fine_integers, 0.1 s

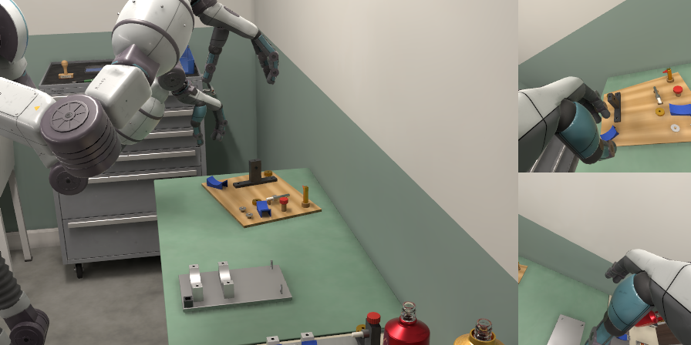R 700 -123 524, 0 0 -100, 100 0 0, 119, tips 21 -14 152, 30 130 154, 6 130 155. L 602 350 217, 1 0 -100, -72 -69 -1, 45, tips 21 -25 153, 33 -90 155, 9 -91 154. Camera 699 -1644 892, 3 93 -37, 100 -3 -2
69999,-12277,52361,-22204,-22181,-13,11900,2128,-1356,15192,2994,12957,15361,573,13025,15452,60240,34991,21739,-28846,12311,-84,4499,2135,-2527,15295,3328,-9035,15472,919,-9097,15442

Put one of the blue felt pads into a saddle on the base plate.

70016,-12254,52308,-22204,-22176,10,11900,2125,-1353,15192,2996,12954,15362,572,13023,15453,60405,39618,19177,-29116,11383,-146,4488,2145,-2502,15297,3325,-9038,15470,916,-9100,15438
